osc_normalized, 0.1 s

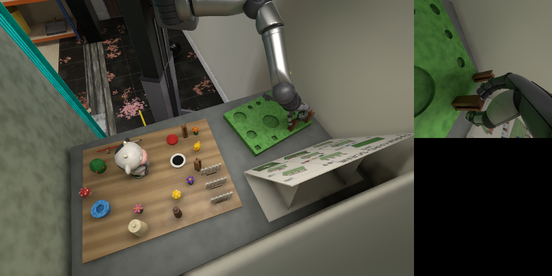R 588 -319 84, 21 -21 -96, 78 63 3, 34, tips 13 16 105, 20 62 105, 5 63 105, -8 34 55. Base. Camera 309 -852 702, -8 53 -84, 99 17 1

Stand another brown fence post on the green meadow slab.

[-0.116, -0.026, 0.023, 0.013, 0.015, 0.000, 0.10, 0.000, 0.000, 0.000, 0.000, 0.000, 0.000, 0.000, 0.000, 0.000, 0.000, 0.000, 0.000, 0.000, 0.000, 0.000]
